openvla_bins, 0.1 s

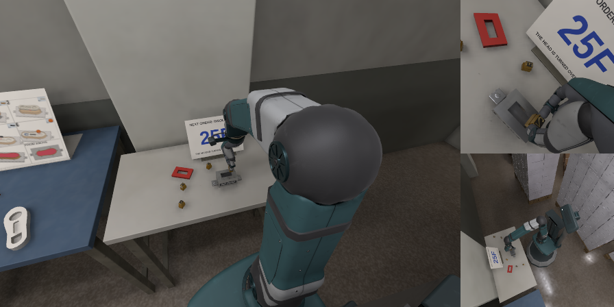R 7 54 690, 17 93 32, -29 -26 92, 0, tips 17 50 120, 16 75 109, 6 44 75. Base. Head -27 44. Camera 1423, 0 -72 -70

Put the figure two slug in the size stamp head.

128 127 128 128 128 128 0 128 128 128 128 128 128 128 128 128 128 128 128 128 128
